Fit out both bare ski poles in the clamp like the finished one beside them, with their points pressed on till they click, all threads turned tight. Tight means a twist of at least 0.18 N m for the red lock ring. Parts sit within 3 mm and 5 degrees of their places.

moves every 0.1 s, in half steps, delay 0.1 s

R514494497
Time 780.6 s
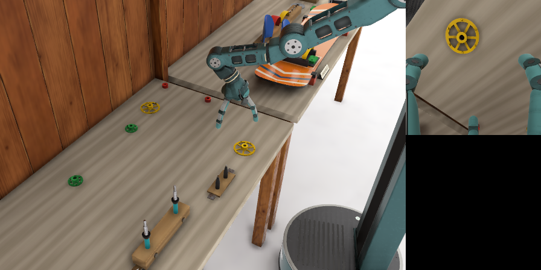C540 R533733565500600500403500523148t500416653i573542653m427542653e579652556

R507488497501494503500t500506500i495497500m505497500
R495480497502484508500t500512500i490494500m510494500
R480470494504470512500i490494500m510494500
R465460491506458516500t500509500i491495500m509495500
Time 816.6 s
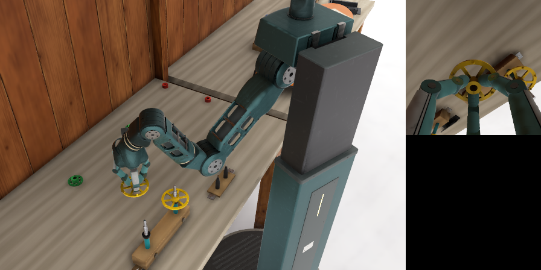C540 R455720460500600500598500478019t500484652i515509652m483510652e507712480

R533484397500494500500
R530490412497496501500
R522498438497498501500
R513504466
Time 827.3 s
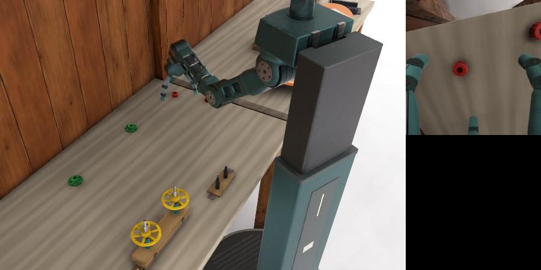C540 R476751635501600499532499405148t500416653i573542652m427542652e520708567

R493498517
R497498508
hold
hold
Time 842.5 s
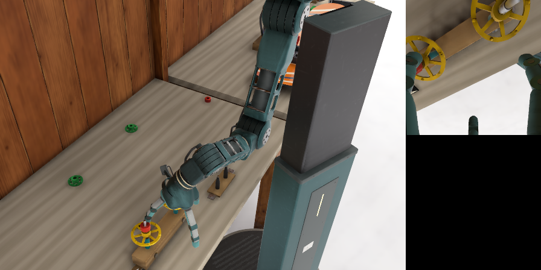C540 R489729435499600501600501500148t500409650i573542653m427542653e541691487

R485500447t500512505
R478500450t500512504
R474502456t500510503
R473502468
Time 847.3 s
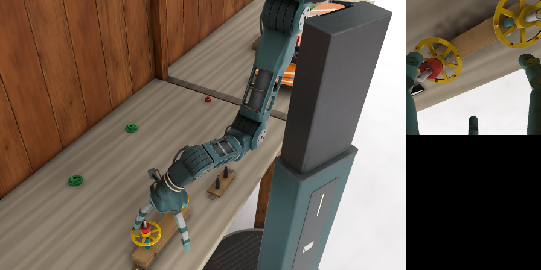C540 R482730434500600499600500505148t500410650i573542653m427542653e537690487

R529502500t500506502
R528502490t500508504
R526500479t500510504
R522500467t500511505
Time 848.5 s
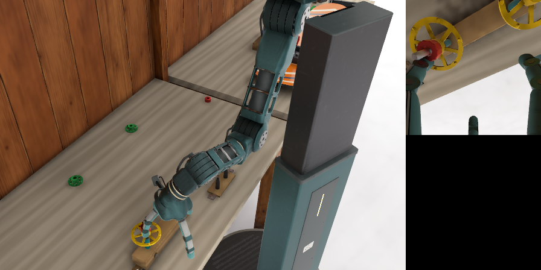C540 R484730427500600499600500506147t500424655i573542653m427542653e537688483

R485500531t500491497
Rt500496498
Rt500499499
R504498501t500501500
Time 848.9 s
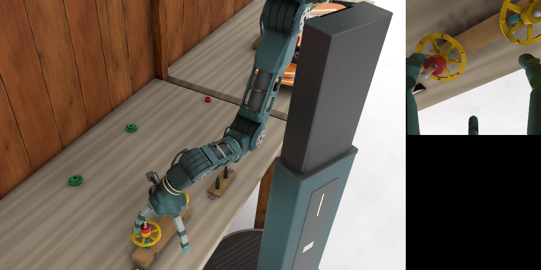C540 R481730432500600499600500505148t500413651i573542653m427542653e536689485

R505500496t500503502
R507502504t500504502
R513502516t500505502
R520502520t500506502
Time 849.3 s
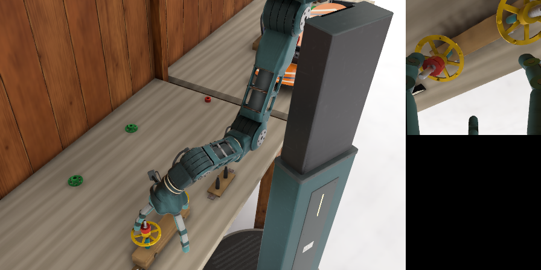C540 R481730432500600499600500504148t500411651i573542653m427542653e537689485

R527502518t500508503
R532502509t500510504
R535502497t500512505
R533500483t500513505
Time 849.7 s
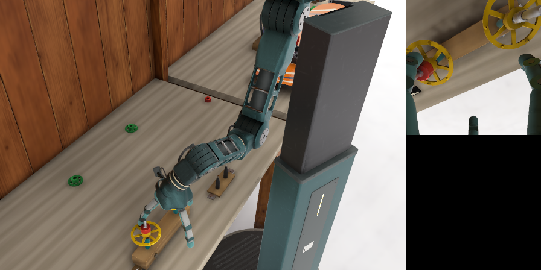C540 R485730436499600500600501503148t500409650i573542653m427542653e540691489

R526500472t500511504
R513500466t500507502
R506502473t500499499
R513500502t500494498
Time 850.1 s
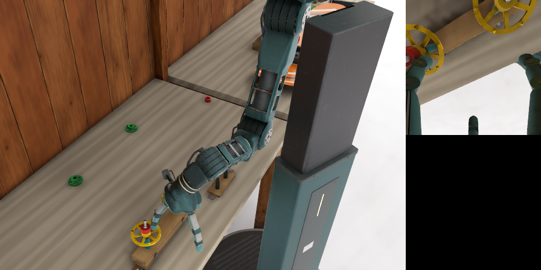C540 R491730432499600500600501504147t500422655i573542653m427542653e541691487

R521498533
R500498550
R465498546t500498499
R436500525
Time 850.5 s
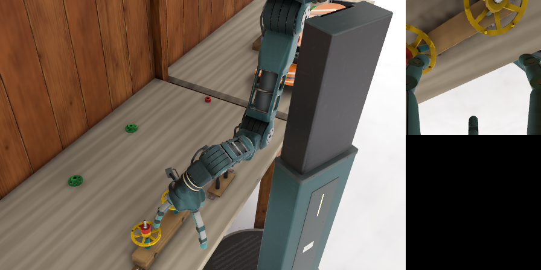C540 R492730436500600499600500504148t500417653i573542653m427542653e543693491

R421502503502498501500
R423500485502484501500
R433498475500468500500
R439496462500460500500
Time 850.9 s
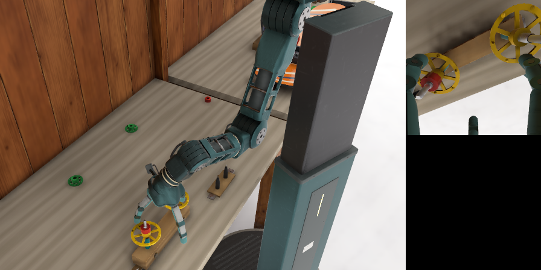C540 R478730438500600500600500509148t500416652i573542653m427542653e536690489

R443496455499460502500
R459498468499460502500
R480500487499462502500
R494500498499476502500
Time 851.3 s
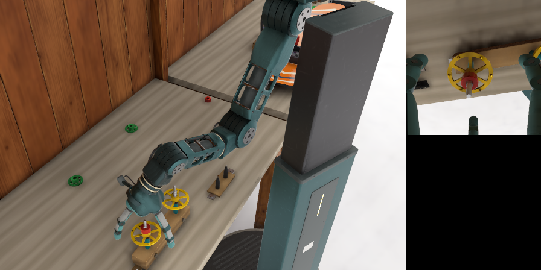C540 R466730431500600500593500538148t500416652i573542653m427542653e528685484

hold
R502498501
hold
hold
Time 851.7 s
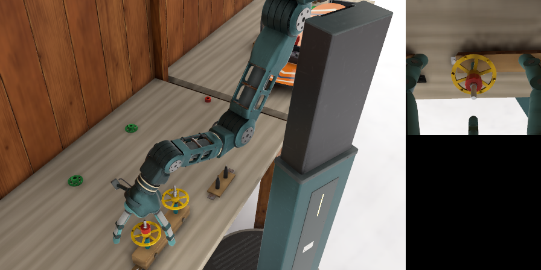C540 R465730431500600500588501547148t500416652i573542653m427542653e527686484

hold
Rt500506501i493496501m507496501
Rt500524506i477487506m523487506
Rt500537507i475486506m525486506
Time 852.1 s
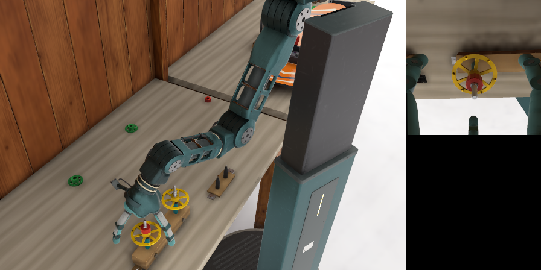C540 R465730430500600500588501547148t500417653i572541653m428541653e527686484

Rt500537505i475486504m525486504
Rt500529500i475486500m525486500
Rt500519498i476486498m523486498
Rt500513497i481489497m519489497
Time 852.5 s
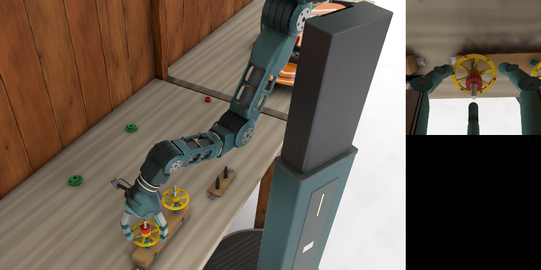C540 R465730430499600500588501547069t500461659i539522658m461522658e527686484

Rt500513494i486492495m514492495
Ri491495496m509495496
hold
hold
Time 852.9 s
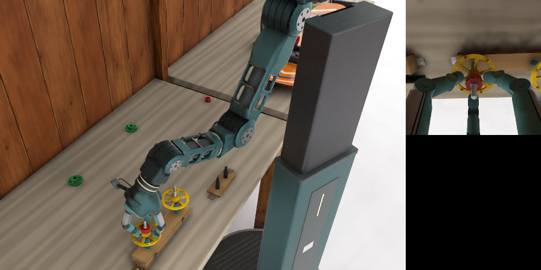C540 R465730430499600500588501547034t500475653i522513654m478513654e527686484

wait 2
R500500500500502500500t500504500i495497499m505497499
R500500500500506500500
R500500500500510500500t500504500i499499499
R501500498500512500500t500499500m504498500
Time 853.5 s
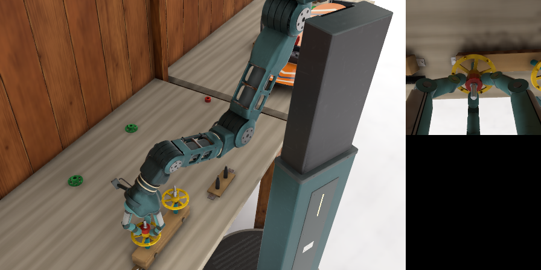C540 R465730431499600500589501545026t500479653i519511653m482510652e527685484

R503500499500520500500
R502500501500530500500m504498501
R500500500500540500500t500508497i491495496m507496496
R500500500500546500500t500519491i478487488m520489487
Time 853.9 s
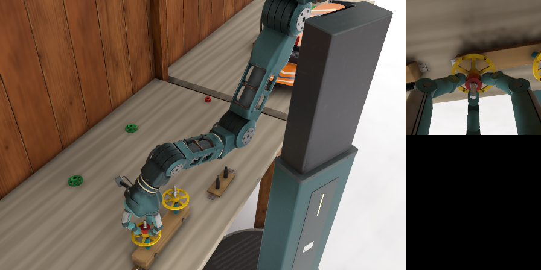C540 R465730430499600500595501532026t500477653i520512652m485509653e527685483

R500500500500550500500t500528485i468482478m530483476
R499500502500552500500t500531481i465480473m533481471
R499498502500552500500t500534479i463478469m535480468
R501498503501550498500t500536476i459477464m537478464
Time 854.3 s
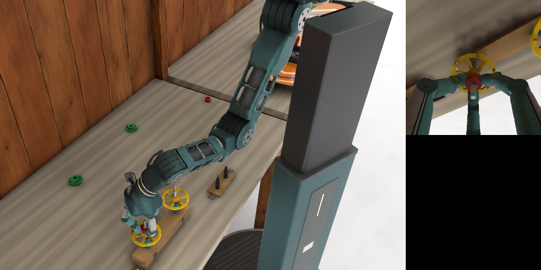C540 R465730430499600499600501497020t500480652i518510651m488507651e526683479

R502498501500498500500i459476463
hold
R502498504m536479465
hold
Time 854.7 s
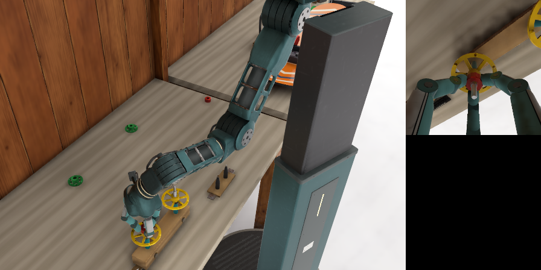C540 R465730430499600500599501489019t500481651i518511651m489507650e526682478

hold
Rt500532479i461477468m533481470
R502496504t500516492i480488489m517490489
R502494504t500499500i499500500m501500500
R502488504t500499500i501500500m499500500
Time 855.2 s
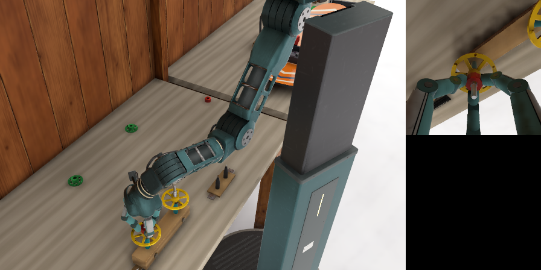C540 R465730430499600500599501488020t500481651i519511652m488507651e526682478

R502470504t500499500i501501500m499500500
R503452507500502500500t500499499i501501499m499500499
R514444529500504500500t500497499i503502499m497502499
R526446555500506500500t500491500i507504500m489507500
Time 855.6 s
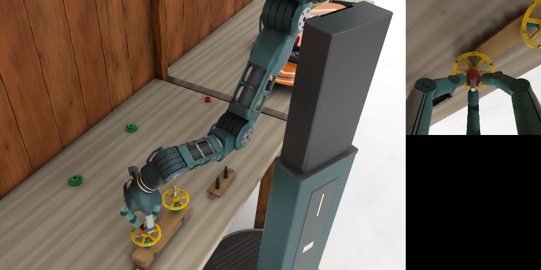C540 R465724431499600500599501488023t500478652i520512652m487508651e526681477

R533460584500510500500i506503501m488507501
R536474605501514498500t500495501
R534490623501518498500t500498501
R531502631501520498500m498501501
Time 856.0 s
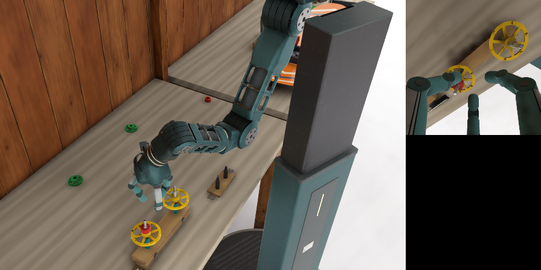C540 R472715450499600499598501479043t500470652i526515652m475514652e532690490

R528512631501522498500
R525518632501524498500
R525522632501524498500
R525526632503524499500
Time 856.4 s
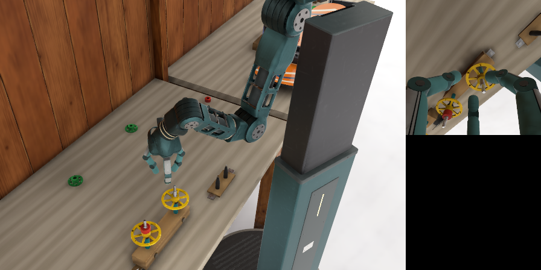C540 R477717474499600499594500465044t500469653i526515652m474515652e540694502

R526528630503526499500
R526530630503526499500
R526530628502526501500
R524530626502526501500
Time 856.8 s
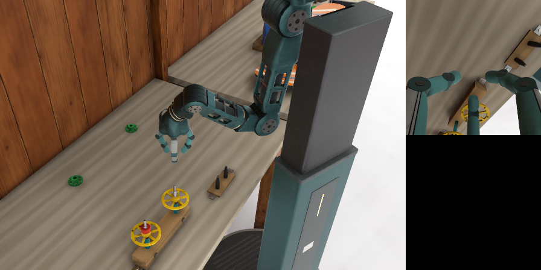C540 R483723502500600499586500448044t500469653i526515652m474515652e552697513

R526530628501526498500
R527530629501528498500
R527530629502528501500
R526528628502526501500
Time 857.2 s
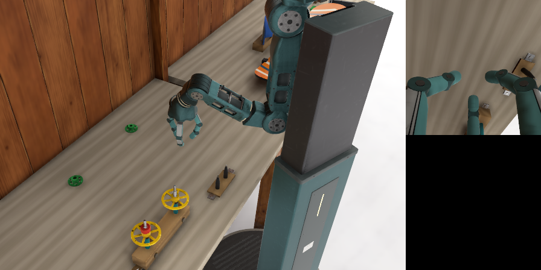C540 R488729529500600499574499432044t500469653i526515652m474515652e562697515

R526528628503526499500
R526528630503528499500
R526530630503528499500
R526528630503526499500
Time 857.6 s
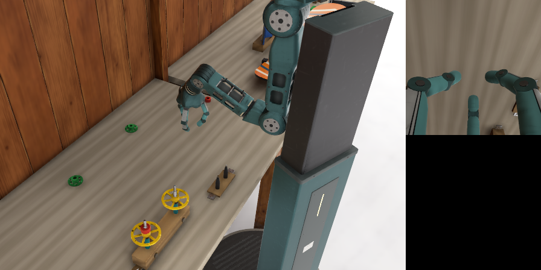C540 R494735556500600499559499419044t500469653i526515652m474515652e560697514

R526528630503526499500
R528526631503526499500
R527526629503524499500
R528526631503522499500
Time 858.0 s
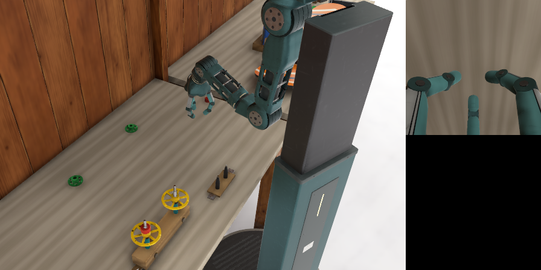C540 R500741583500600499542499409044t500469653i526515652m474515652e552697521

R528526631503522499500
R526526630503520499500
R525524625503518499500
R525520615503514499500
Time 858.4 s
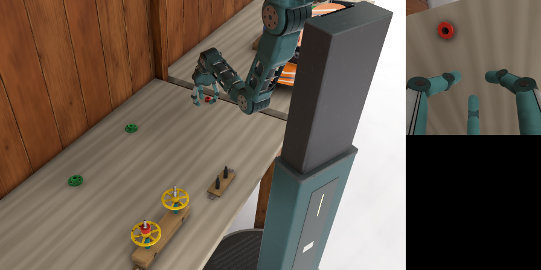C540 R506746611500600499527499404044t500469653i526515652m474515652e545693537

R516514588503510499500
R510510554502506501500
R502504526
hold
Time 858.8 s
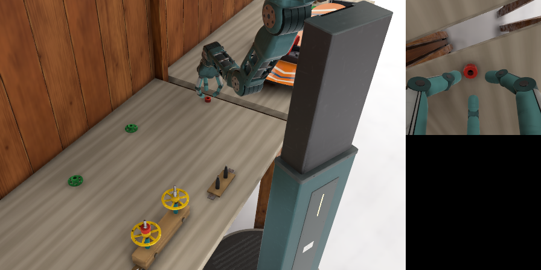C540 R510750629500600499519499402044t500469653i526515652m474515652e541687552

hold
hold
R499516502t500503500i498499500m502499500
R499530502t500505500i496498500m504498500
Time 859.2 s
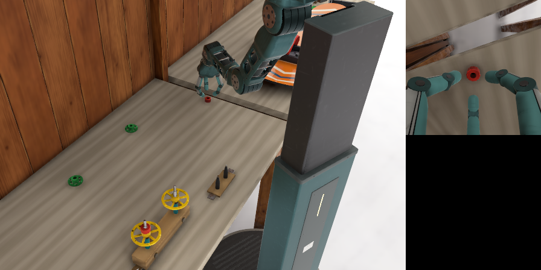C540 R510750630499600500519500402044t500469653i526515652m474515652e541687553

R500536500t500505500
R500532500t500505500i496498500m504498500
R500524500t500505500i496498500m504498500
R500514500t500505500i496498500m504498500
